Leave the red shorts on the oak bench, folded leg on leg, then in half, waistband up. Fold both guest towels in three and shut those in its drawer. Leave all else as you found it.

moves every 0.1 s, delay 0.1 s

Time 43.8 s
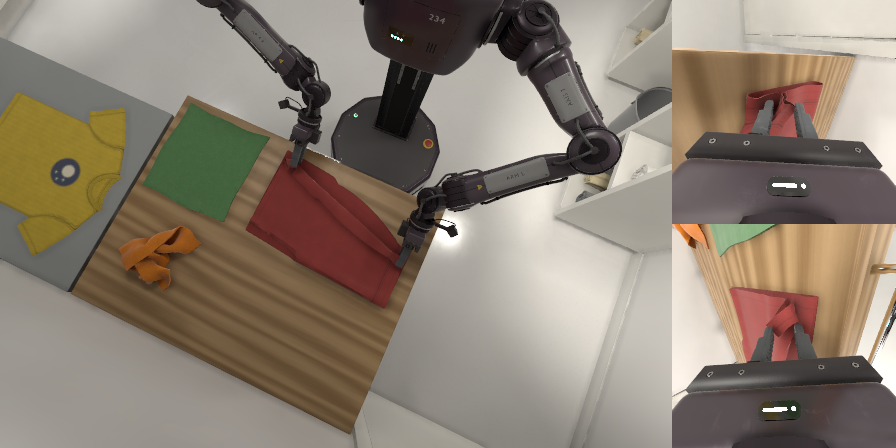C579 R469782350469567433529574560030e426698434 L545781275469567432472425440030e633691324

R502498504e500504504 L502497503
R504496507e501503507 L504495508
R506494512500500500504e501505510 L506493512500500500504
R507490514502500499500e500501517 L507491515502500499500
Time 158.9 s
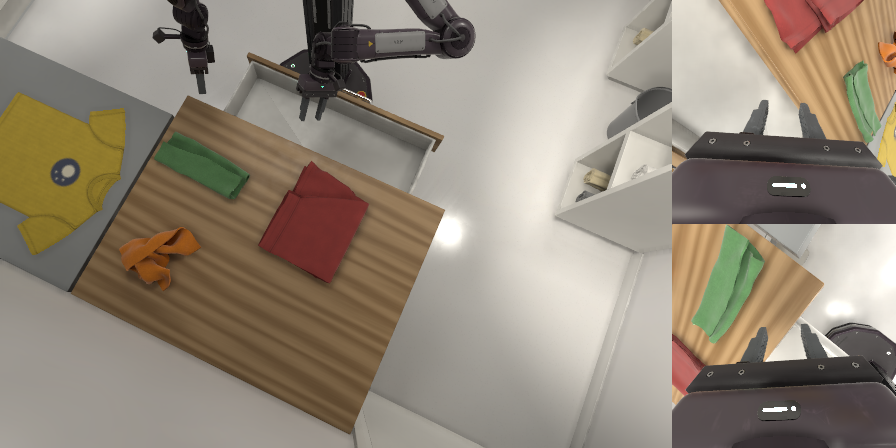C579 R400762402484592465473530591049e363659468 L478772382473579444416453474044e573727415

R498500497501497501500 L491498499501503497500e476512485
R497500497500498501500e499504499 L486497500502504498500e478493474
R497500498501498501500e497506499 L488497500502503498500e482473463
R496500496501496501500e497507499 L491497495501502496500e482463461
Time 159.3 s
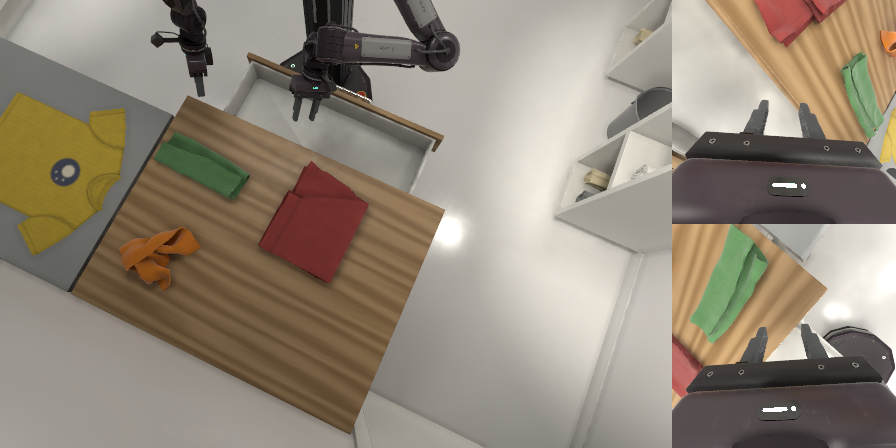C579 R399762401484592465469529591049e363659468 L473772381473581447413456477044e566728408

R493501491502493502500e496509499 L484498490502504494500e472464463
R490502488502491503500e497511497 L474496486503508492504e463469466
R488503485503489503500e499509495 L468495484503510491500e460476472
R488503484503488504503 L466496483504511491507e461480478
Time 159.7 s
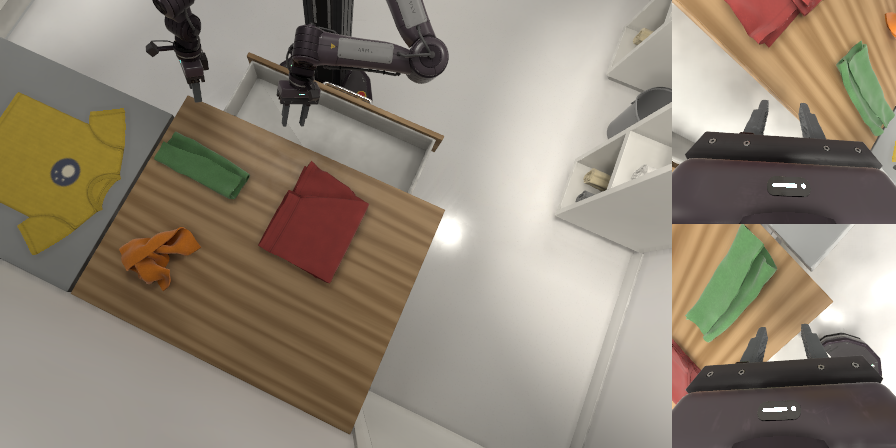C579 R395763396484593467458524587049e362663468 L465771376477585452408466483044e554713392

R488503483503488504500 L466497483504513491500e462479483
R489503483503488504505e503506491 L467496483504513491500e462476485
R489503481503488503500 L467496481504513492500e462475489
R488504481503487503500 L467498480504513492503e461475492
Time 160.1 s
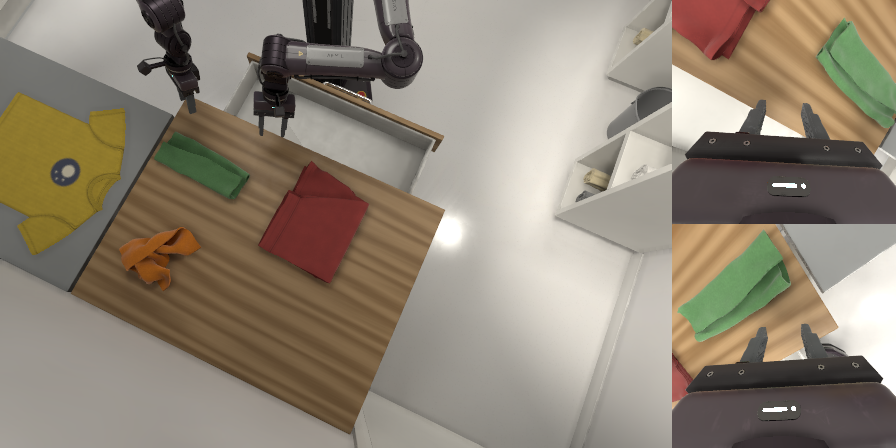C579 R390765388485594469441517579054e363665465 L450770368482590461402480500051e536703384

R487504480502487504500e505509489 L468498479503513493500e462474495
R487505479502488504500e504514488 L469498478502512494500e461474498
R488506478503488503500 L470499477501512495500e462480500
R488507477502487503500 L470501476501512495500e461490504
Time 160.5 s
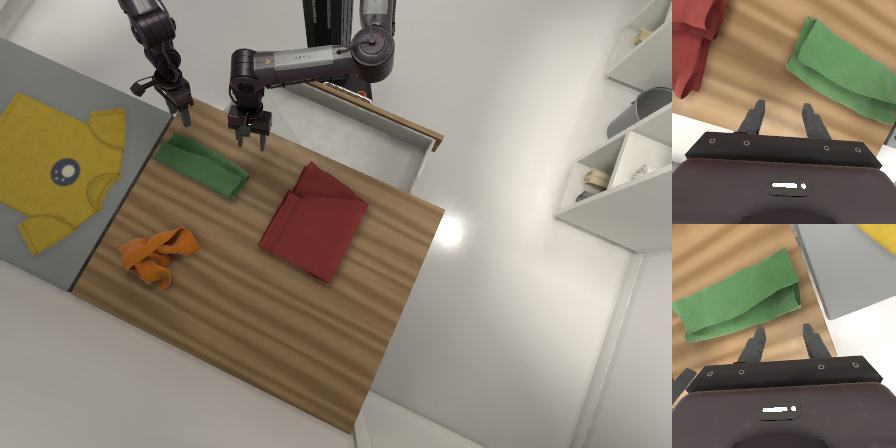C579 R383768377487595471425509565054e366670459 L434770356486594469402492520054e516689382

R487508475502487504500 L472504474500511495500
R487509475502488504500 L473507474500511496500
R489510477502489503500 L477509476500510497500
R490508479501490503500e514515483 L480508479499508498500
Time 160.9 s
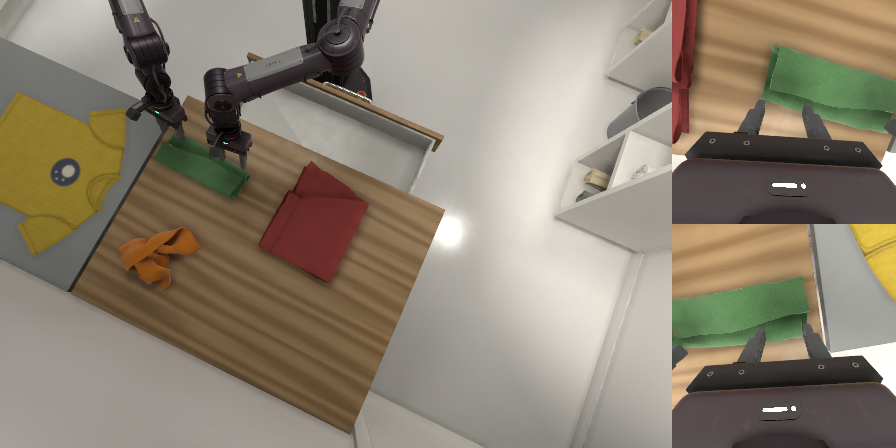C579 R377773366487595472413503550054e371673451 L421773344487595472407498536054e499689385

R492505484501492503500e510516488 L486507485499506499500
R495503490500495502500e508513490 L490504490499504500500
R498501496500498501500e505509494 L496501496
Re503505497
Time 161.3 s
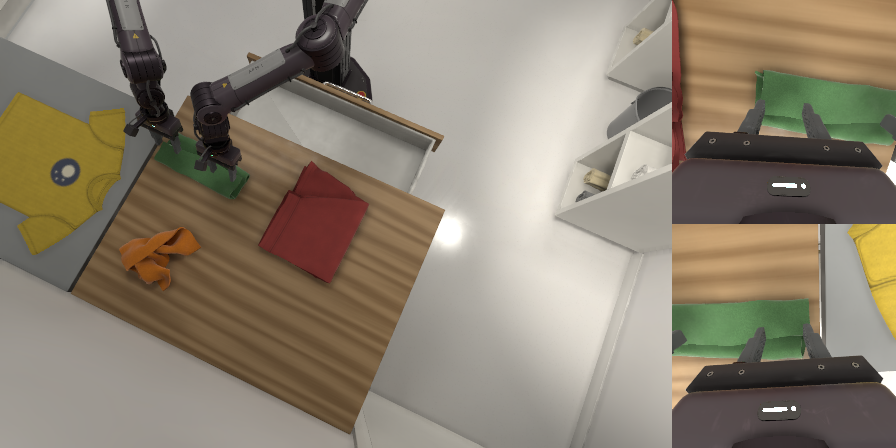C579 R374775360487595472409500542054e374677448 L416775339487595472410500543054e491691389

hold
hold
hold
hold
L503500501
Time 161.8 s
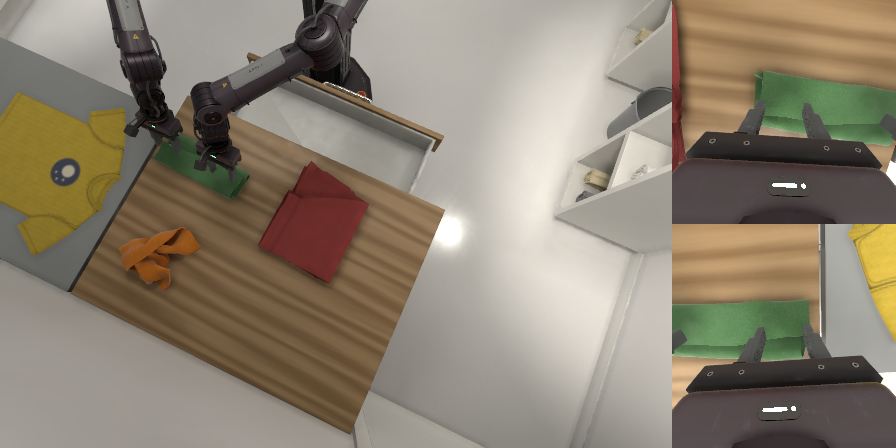C579 R374775360487595472409500542054e374677448 L416775339487595472409500542054e491691389

hold
hold
hold
R500504501502500499500 L501504500502500498500
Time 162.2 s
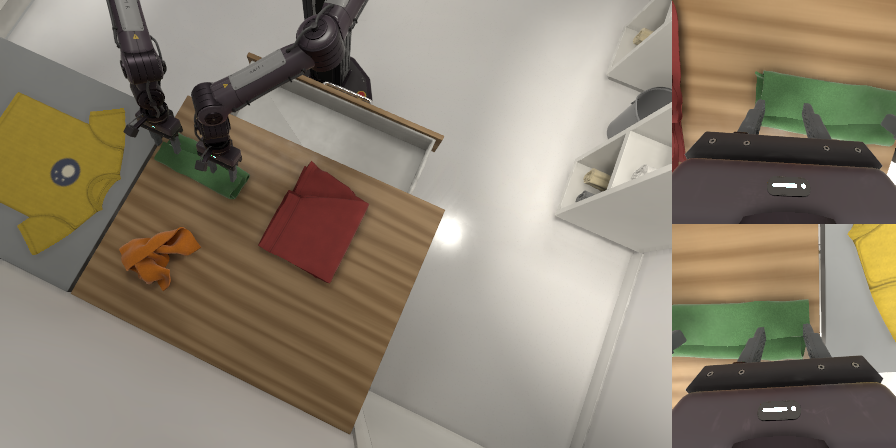C579 R374775360487595472409500542054e374677448 L416775339487595472409500542054e491691389

R499509500505500498500 L501509499505500497500
R498513499506500497500 L500513499506500498500
R498514499505500498500e515522487 L502516499505500498500
R499514501504500499500 L502515500504500498500
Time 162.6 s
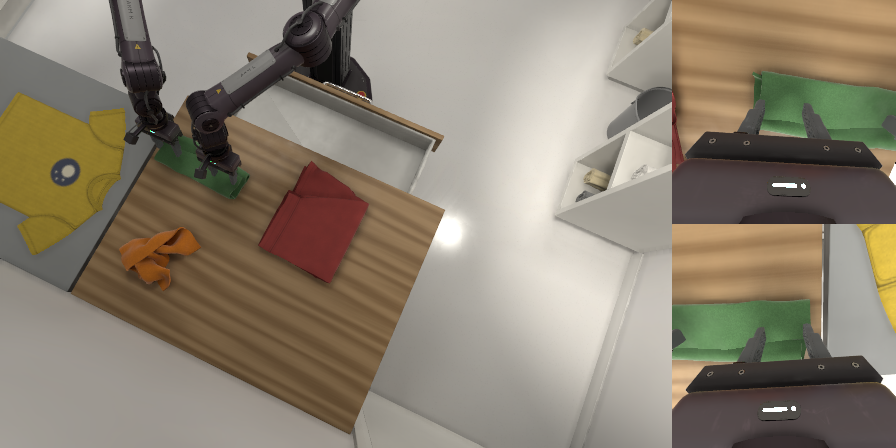C579 R373781359490597479409500542054e378683444 L416781337490597480409500542054e481695395

R500514502502500499500 L501512502
R501512502 L501508504
R501509502 L505508503e498506504
R501506501 L505506503e500503501
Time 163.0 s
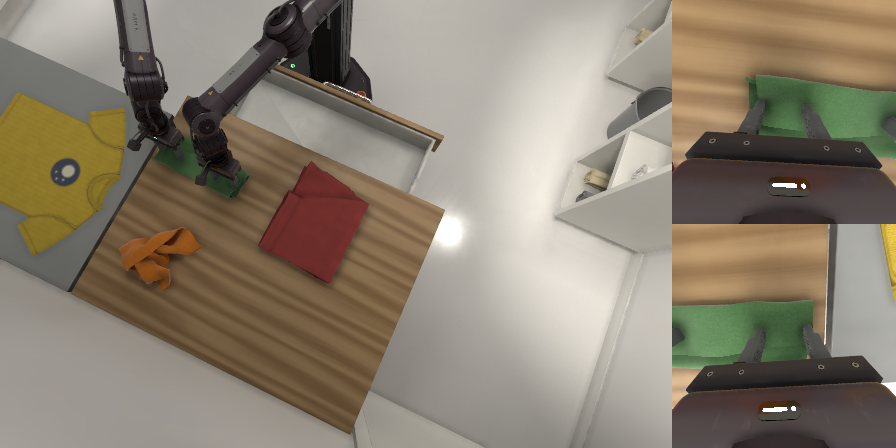C579 R373786360492598481409500542054e380687442 L415786337491598481409500542054e472700403

Le501503500
hold
R501503501500500500495 L505503503500500500495
hold
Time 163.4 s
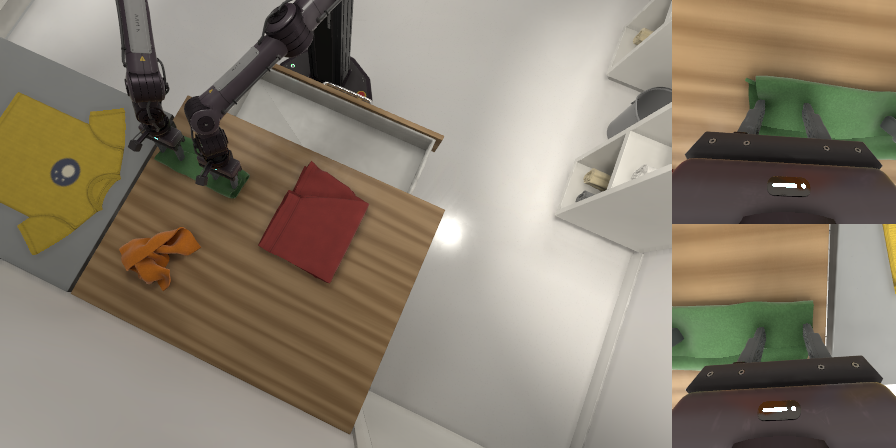C579 R373786359491598481409500542054e381688442 L415786337491598481409500542054e473700403

hold
R501502502
R501502502500500500495 L505503503500500500495
R502502501 L504503503
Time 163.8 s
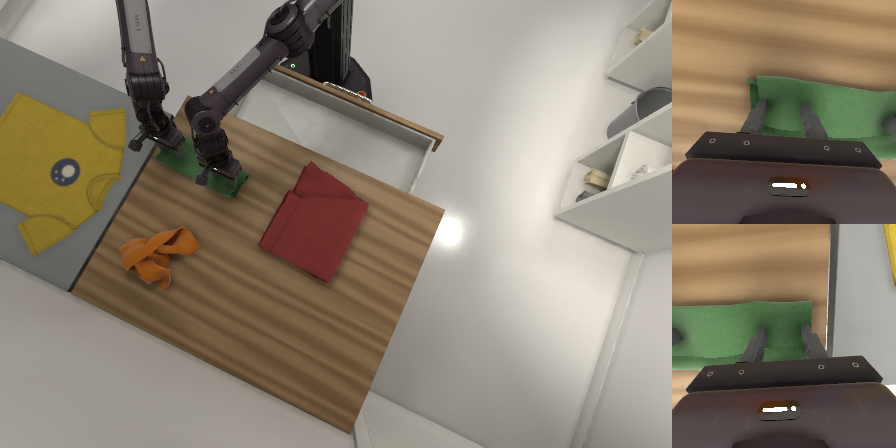C579 R373786359491598480409501542045e381688442 L415786337491598481409500543045e473700402

R502502501501500500494 L503503504500500500494
R503502501 L502503504e496505505
R502502501500500501495 L502503504501500499494e497502505
R503502501 L502503505e499501502
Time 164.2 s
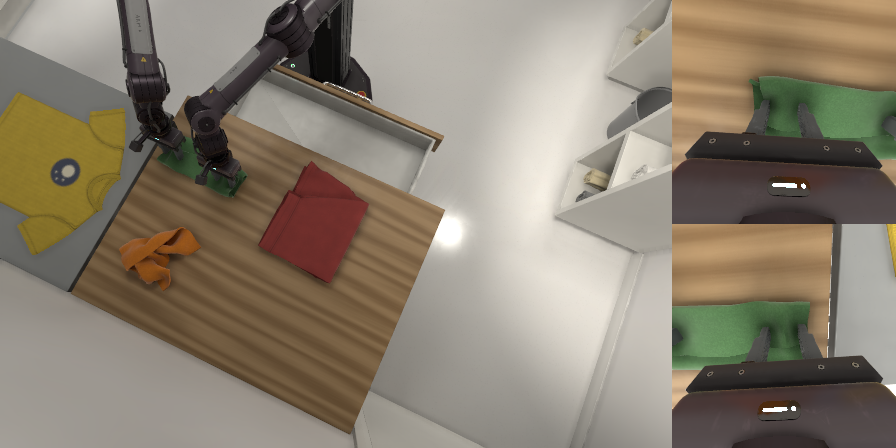C579 R374786359492598481409500542036e381688442 L414786337490598481410500543035e473700403

R503502501500500500494 L503503504500499500495
R504502500 L502503504
R503503501501500500494 L502503504500500500494e499502501
R503503501 L501504505e500501501
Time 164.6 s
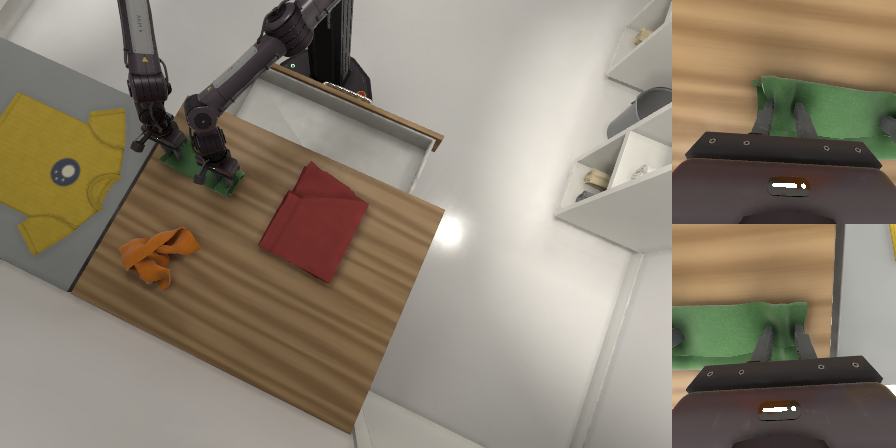C579 R375786358492598480409501542026e381688441 L413786338491598481409500542025e472699403

R502503501500500500493 L502504504501500500494e500501501
R503503501 L502503505
R502503501501500501493 L502503504500500500494
L502504504
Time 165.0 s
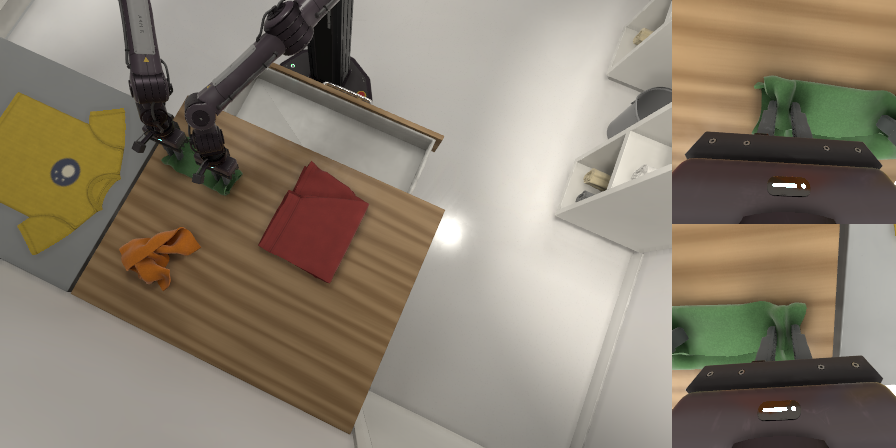C579 R376786358491598481409500542019e383688441 L412786338491598481410500543017e472698403

R502504501500500500491 L502504504500500500492
R502504501500500500491 L501504504501500500492e497505503
R501505502501500500493 L501504504501500500493e498504502
R501505502501500500493 L501504504500500500493e498504501
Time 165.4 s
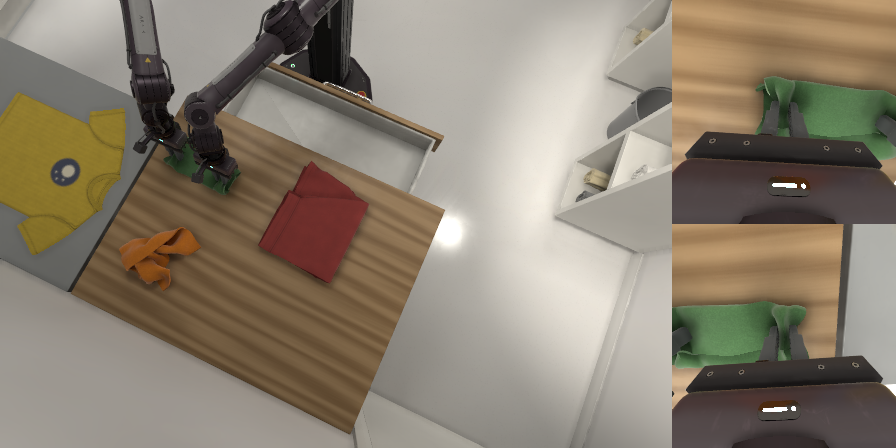C579 R377785357492598480409501542014e383688440 L412786339491598481410500543012e472698403

R500506503501500501493 L502504503500499500494e498504502
R500506503501500501493 L502504504501500500494e499504502
R500506503501500500494 L503504504501500500494
hold
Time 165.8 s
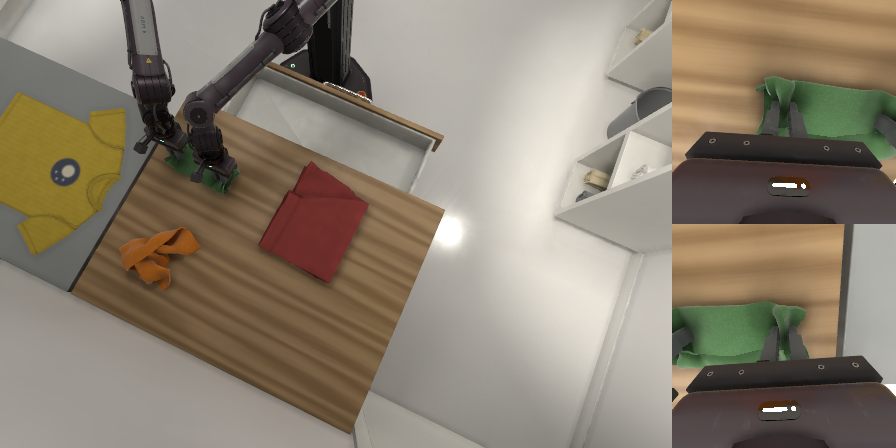C579 R377785357491598480409500542013e383688440 L411786339491598481410500543012e471698403

hold
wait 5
R500498504 L503496504
R501490505 L505489505
R504482507 L510482508
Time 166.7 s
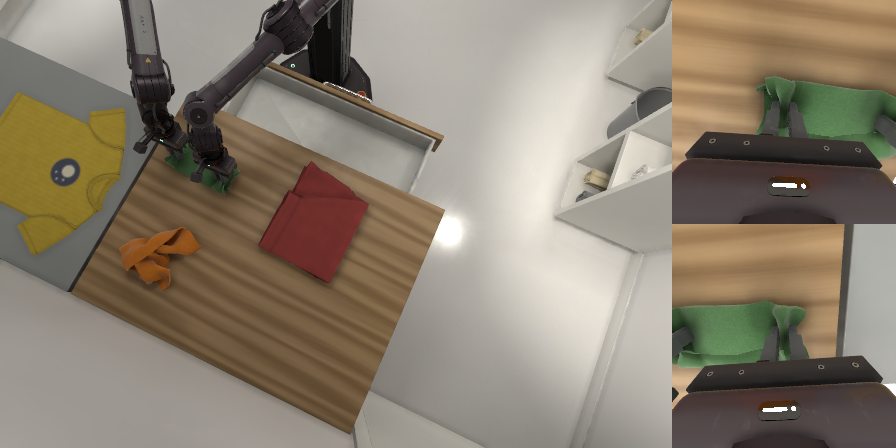C579 R377785358492598481409501542013e382686441 L411785339491598481410500543012e474695401

R510477511 L514477513
R517478517 L520477519
R521482522501500500500 L526482524501500499500
R524488524 L528487525
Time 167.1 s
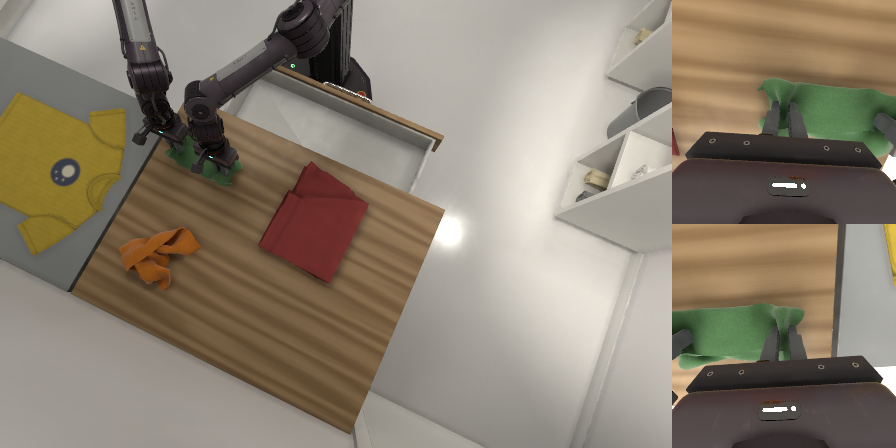C579 R381777362492598481409501542013e378680445 L416777344491598481409500543012e485685392

R525493523502500500500 L528492525502500499500
R524496522 L527497524
R524499521 L526499522
R524500521501500499500 L526500522501499499500
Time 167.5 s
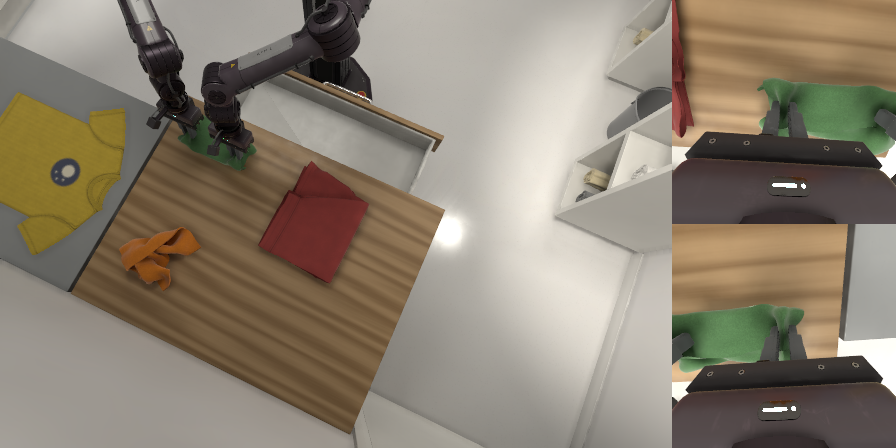C579 R393773372492598482409500542013e373676449 L428773356491598483410500543012e503678385

R524499521502500499500 L527500522
R525500521 L527500522502500499500
R525500520501500500500 L527500522
R523500519501500500500 L525500520
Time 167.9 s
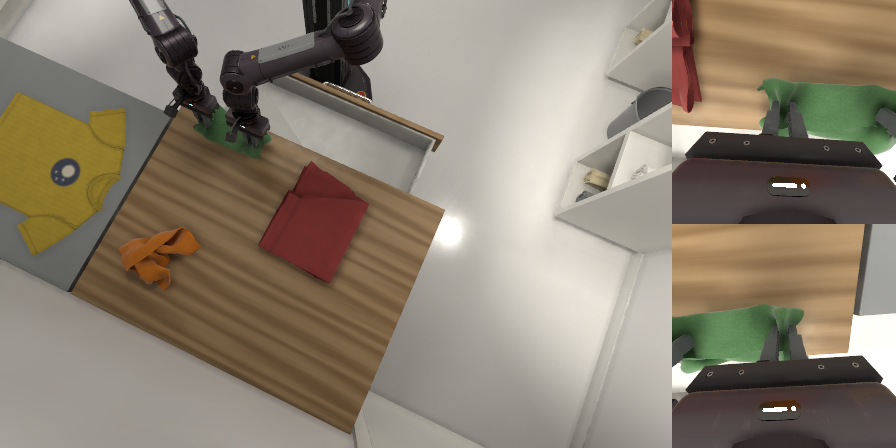C579 R404773381493598484409500542013e372676450 L440773365492598484409500542012e515677383

R520500517 L521500517501500499500
R515500513501500500500e505498496 L516500513e510497500
R510500509 L511499509
R505499505 L506499505
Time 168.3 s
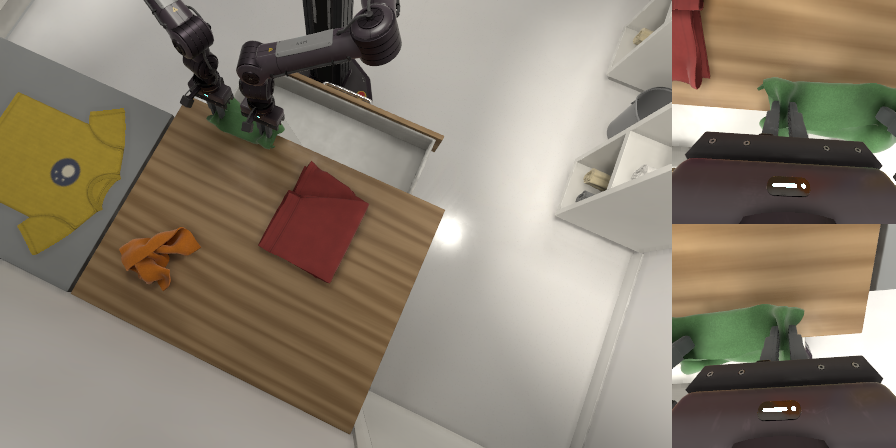C579 R411773387493599485409500542013e373675450 L447773371493599485409500542012e520676382

hold
hold
hold
R506500508501500500500 L507500508
R513500515 L514500515501500499500
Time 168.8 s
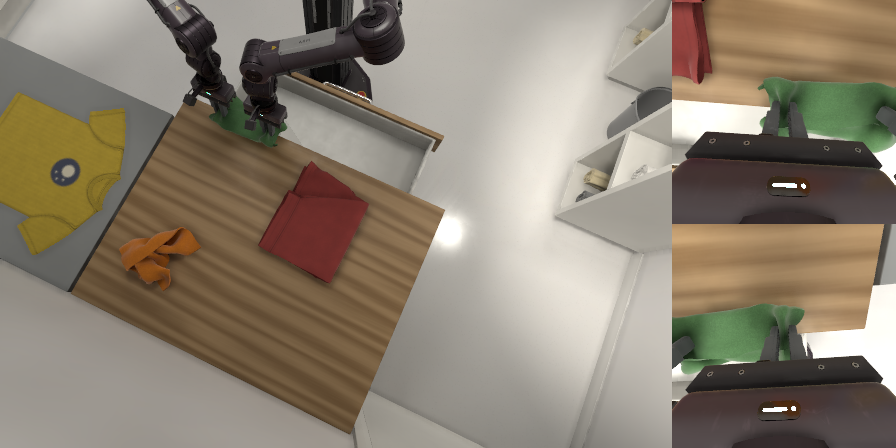C579 R413773388493599485409500542013e373675449 L449773372493599486409500542012e522675382

R520501522501500500500 L520500522
R524502527 L524501526501500500500
R524503527501500500500 L525503527501500499500
R522504525 L523505525501500499500
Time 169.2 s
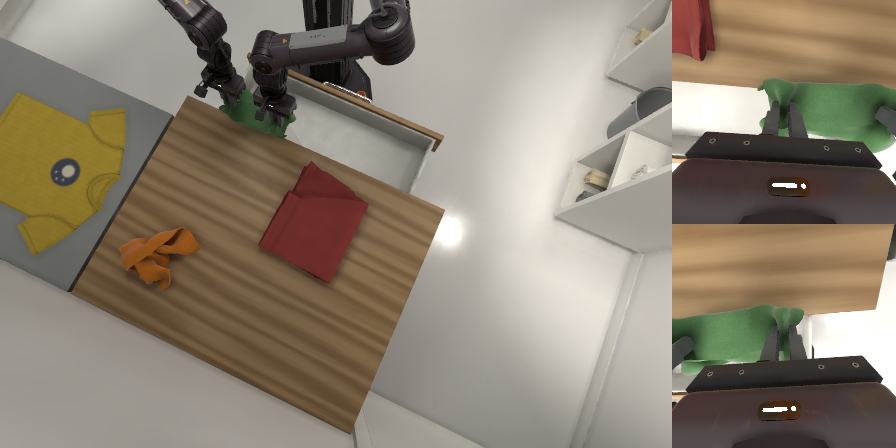C579 R421774396494599487409500542013e373676449 L457774381493599487409500542012e528676382

R519506522502500499500 L520507522502500499500e511501501
R517508520 L518507520
R515510518 L516509518
R514513516501500500500 L515513517501500499500
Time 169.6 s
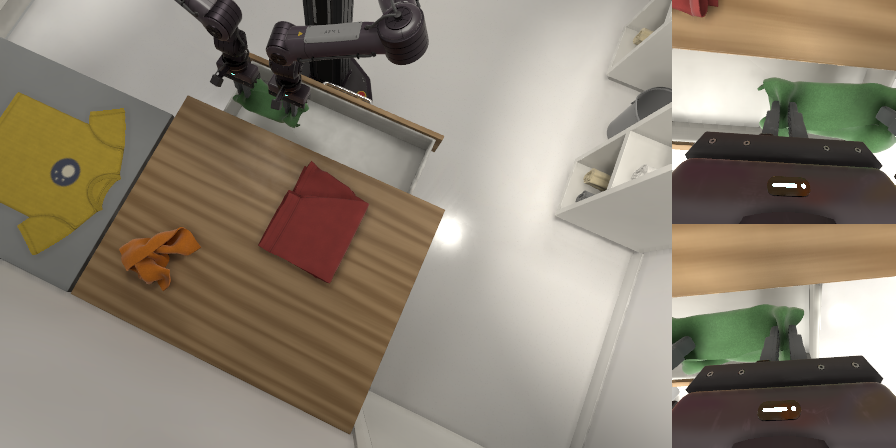C579 R431777407495599488409500542013e375679446 L467777391494599489409500542012e535677383

R512519515 L514519515
R511526514501500500500e509513492 L512526514
R509531511 L510531512501500499500
R506533508 L507533509
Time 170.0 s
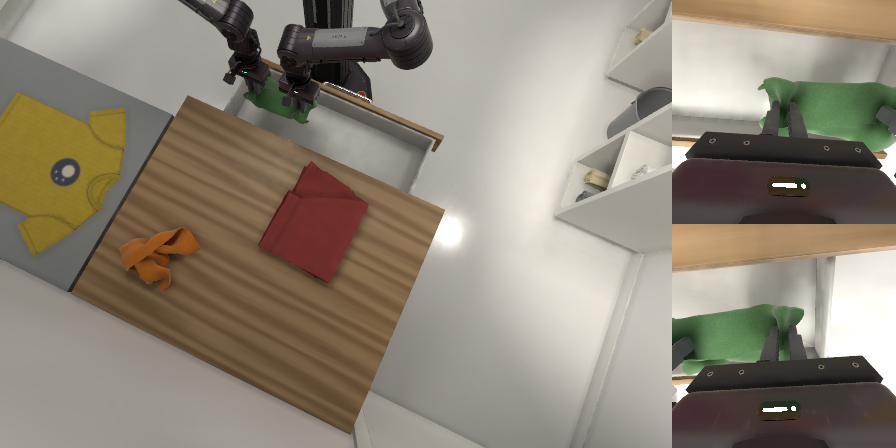C579 R436785412495599490409500542013e378683444 L472785397495599490409500542012e537682383

R503533505 L504533505
R501532503500500500500 L502531503e493516498
R499531502 L501531501e492514498
R499530501 L500531500
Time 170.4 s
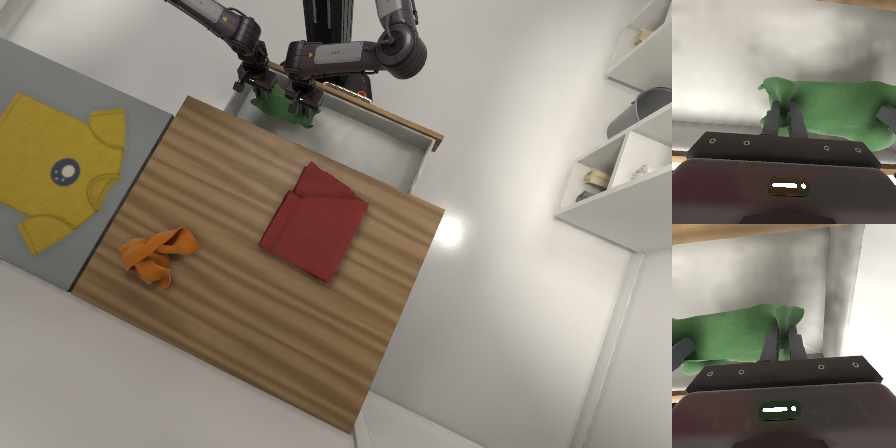C579 R438800414495599490409500542013e381692442 L474800399496599491409500542012e534690382

R499528500 L500528501
R499525501 L500524500e498520502
R499519501 L499518500e502520503
R499512501 L500512500e502515503
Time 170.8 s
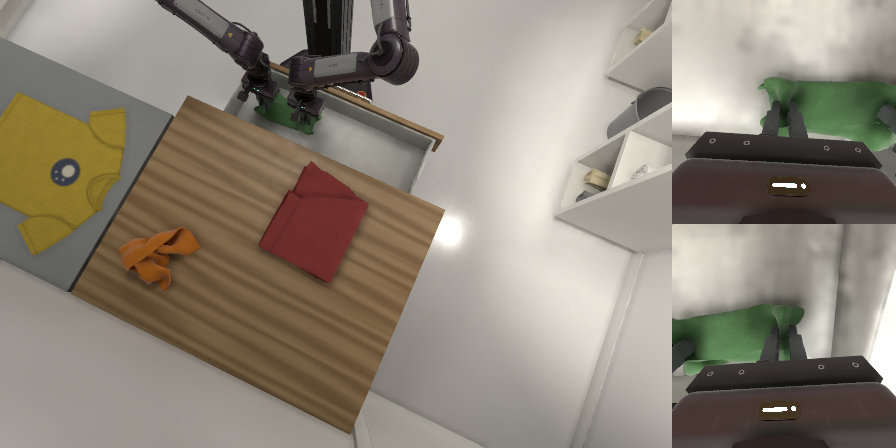C579 R438814414495599491409500542013e384701441 L474814399496599491409500542012e532700383

R499506500 L500506500
hold
hold
R499503501 L500502501
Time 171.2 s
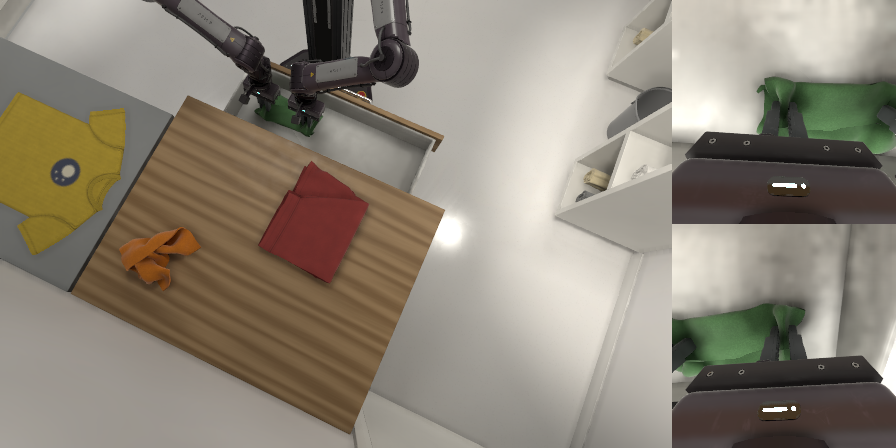C579 R438816414495599490409500542013e385702441 L474816399496599490409500542011e533702383

R499504501500500500510 L500503501500500500510
R499504501500500500507 L500503501500501500508
R498504502501500500515 L500502500500501500516
R497504502 L501502500500500500500
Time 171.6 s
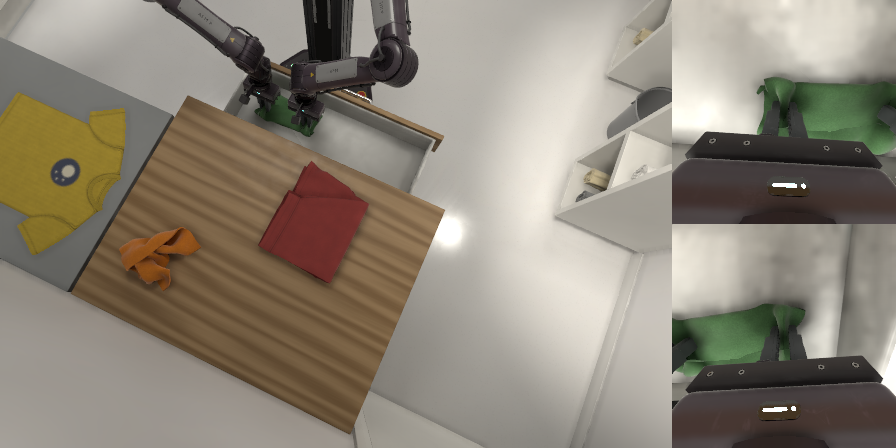C579 R438816414495599490409500542013e385702441 L474817399496599490409500542011e532702383

R496504502501500500523 L502502500500500500514
R496502503 L504501499
R496501504500500500524 L504501499500500500519
R496501503 L504501499
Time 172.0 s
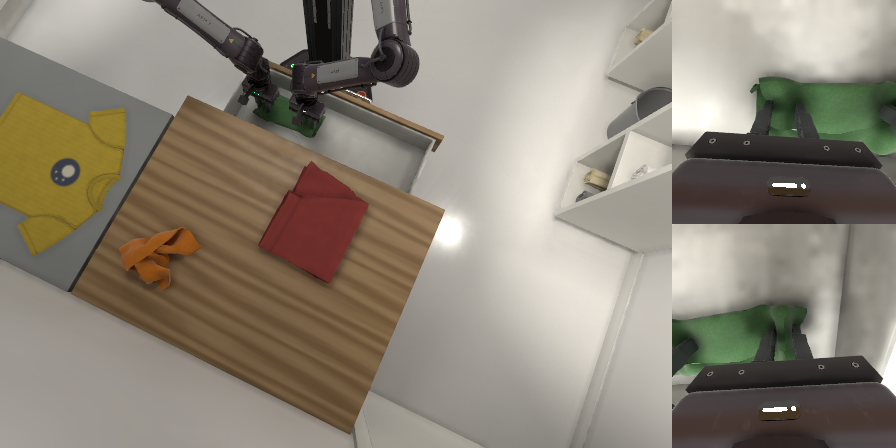C579 R436817415495599491409500542030e384702441 L475817398496599490410500543036e533702383

R497500502500500500508 L504501499500500500508
R496500502500500500500 L504501499
R497500502500500500504 L504501500500500500505
R496500503500500500500 L505501499
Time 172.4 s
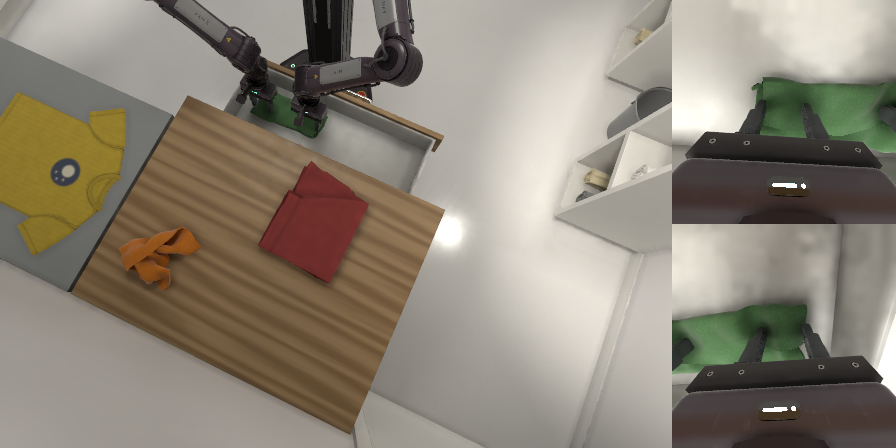C579 R435817416495599490409500542056e382702442 L477817398495599490410500543056e536702383

R496500502 L505501499
R497500502 L504500499
R498498502 L502498500
R498491501 L501492500
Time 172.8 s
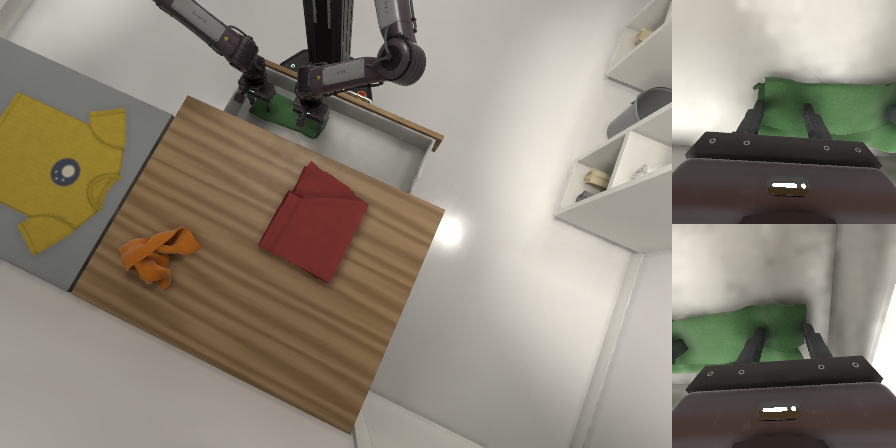C579 R434817416496599490409500542056e381702443 L478817397495599491410500543056e537701383

R499481501 L501482501
R500468501 L500468501
R500459501 L500458501
R500455500499500500500e494471502 L499455501499500500500e509475499
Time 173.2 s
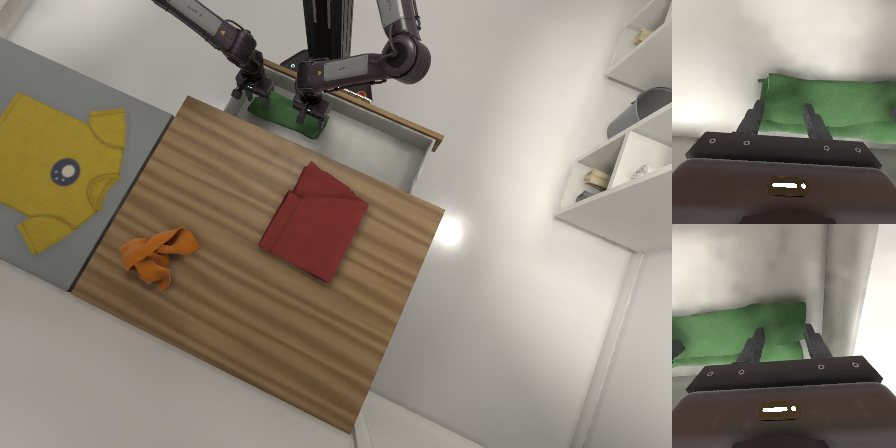C579 R433809416496599490409500542056e379697444 L478809397495599490410500543056e540697383

R499456499498500501500 L498456499498500501500e507474500
R499462498 L498462497
R498471498499500501500 L498471496498500500500
R498484499 L498484497
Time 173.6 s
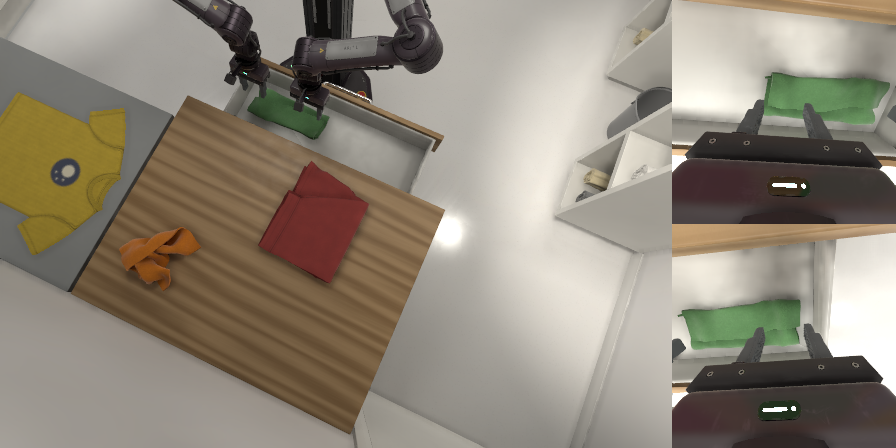C579 R433790415495599488409500542056e376685445 L478791396494599489410499543056e544687384

L499494500
hold
hold
L500500501
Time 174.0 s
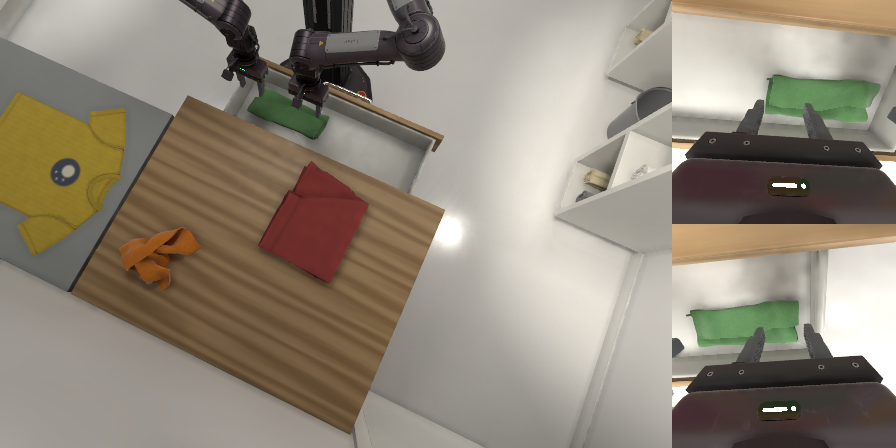C579 R432786415494599488409500542056e376683446 L478786395494599487409500542056e544685384

hold
R500499501 L499500501
L498500501
hold
hold
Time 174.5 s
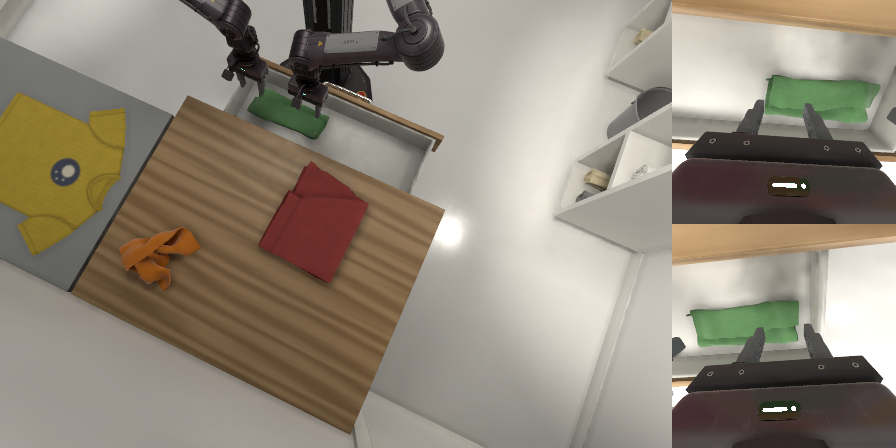C579 R432786415494599488409500542056e376683446 L477787395494599487410500543056e544685384

hold
R494492503499502500500 L497491498500499500497
R488484505499504500500 L493483495500497501500
R481477506499506499500 L487476491500496501500
R476473507500507499500 L482472487500495500492
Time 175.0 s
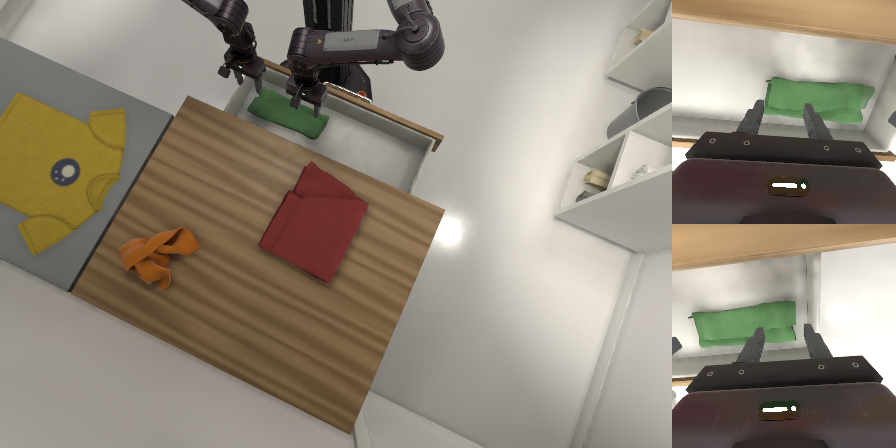C579 R430783415494599487411500545056e373681448 L476783394494599487409499541055e544683384

R475474506500508499500 L480477484500495500500
R476479504500508499500 L479484482501495500500
R478482503499508499500 L478488479500495500500
R479482503499508499500 L477489478499495501496e479492498
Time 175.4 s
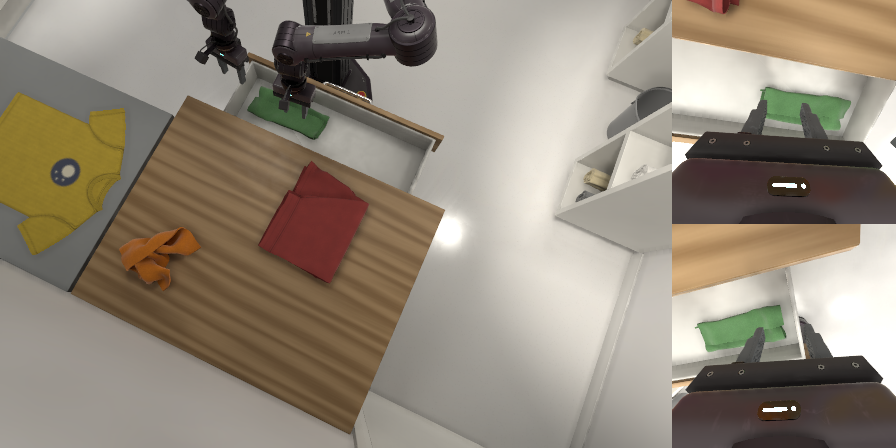C579 R418771418494599487417502556056e363674461 L466773385494599488405499533047e537678383

R479482503499508499500e489489521 L477490478500495501500
R479483502500508499500e489491520 L476490476500494500500
R480484501499508499500e492493518 L475491475499494500500
R480486500499508500500e493491517 L474493473499495500496
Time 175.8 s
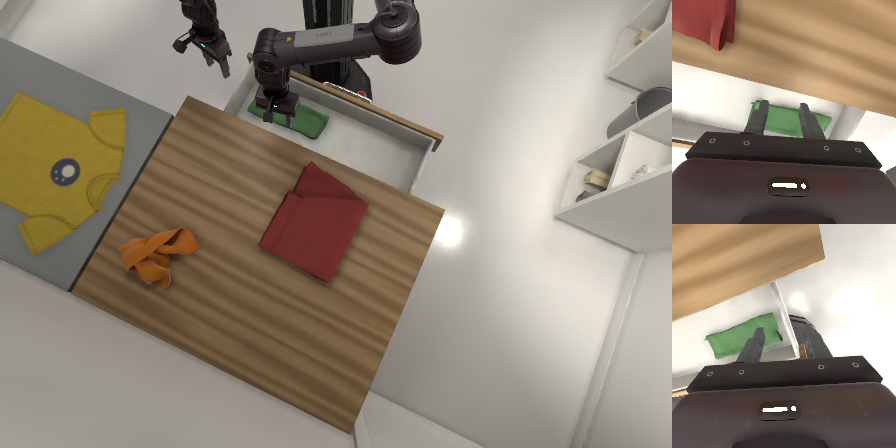C579 R410764418494599487424504565056e359671468 L457769376495599487403498526043e529676382

R481487500499507500500e495492515 L472493471499495500500e469496501
R482489499499507499500e496494514 L471494470499495500500
R483491498499508499500e497493512 L470495469498495500500
R484492497499508500500e498491510 L471496468498495500500
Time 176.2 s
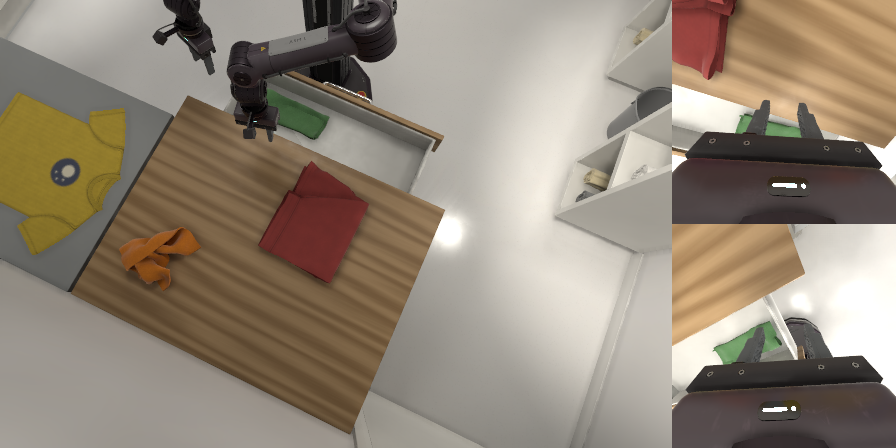C579 R401759418494599486432506573056e356667476 L444766363496599486402499518039e516674383

R486493496499507500500e499494507 L473497469498496500500
R489496497499506500500e498499505 L476497473498497500500
R492498497499504500500 L481498479499497500500
R495499498499503500500 L487499486499498500500
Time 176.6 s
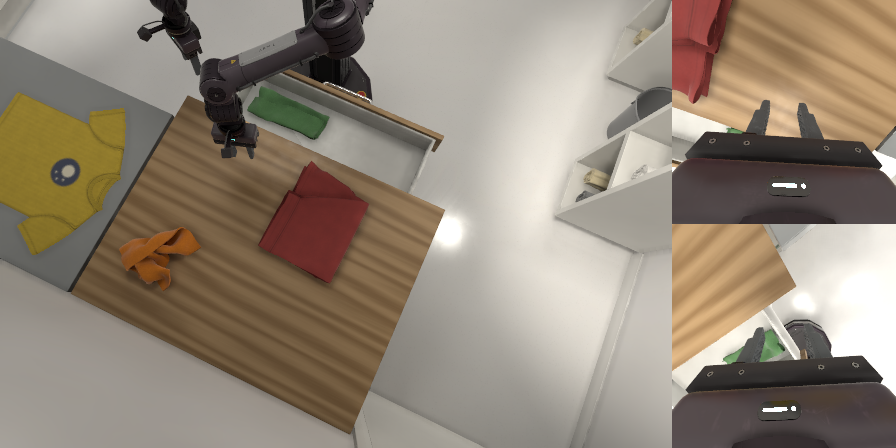C579 R394757416493599485441508580056e355665481 L430765348498599483401500511039e496677387

L494499493
hold
hold
hold
